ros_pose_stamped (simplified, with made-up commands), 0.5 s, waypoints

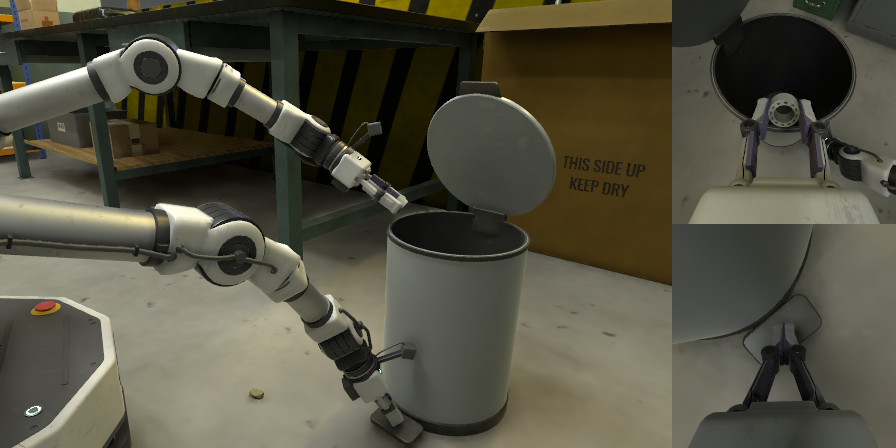R 738 -174 35, 47 -17 -87, -34 -94 0, 0. L 813 -39 425, 58 -59 -57, -70 -71 2, 35. Camera 287 -777 679, 45 84 -32, 88 -47 0
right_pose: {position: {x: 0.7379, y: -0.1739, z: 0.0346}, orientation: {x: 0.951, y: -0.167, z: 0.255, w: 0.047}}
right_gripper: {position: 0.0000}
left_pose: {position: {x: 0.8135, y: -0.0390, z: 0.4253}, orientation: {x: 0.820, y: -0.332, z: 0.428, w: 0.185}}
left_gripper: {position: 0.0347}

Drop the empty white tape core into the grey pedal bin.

right_pose: {position: {x: 0.7373, y: -0.1741, z: 0.0305}, orientation: {x: 0.951, y: -0.167, z: 0.255, w: 0.047}}
right_gripper: {position: 0.0005}
left_pose: {position: {x: 0.8437, y: -0.0745, z: 0.4105}, orientation: {x: 0.800, y: -0.331, z: 0.462, w: 0.194}}
left_gripper: {position: 0.0000}
